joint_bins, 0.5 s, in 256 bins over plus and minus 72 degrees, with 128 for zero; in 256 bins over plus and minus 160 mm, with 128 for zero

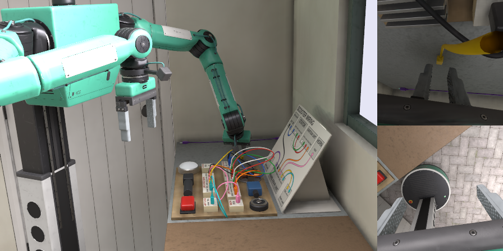R joints 77 57 -73 127 -92 99 -112, 456 -243 376, 0 0 -100, 1 -100 0, 110. L joints 68 63 -122 94 47 -72 -25, 424 573 42, -8 59 -80, -99 -13 -1, 24. Torso joints 880. Base. Camera 1026 -1109 671, -43 86 -27, 90 43 -5

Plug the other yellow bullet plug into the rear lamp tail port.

128 128 128 128 128 128 128 255 122 125 128 116 129 135 127 55 128 128 128 128
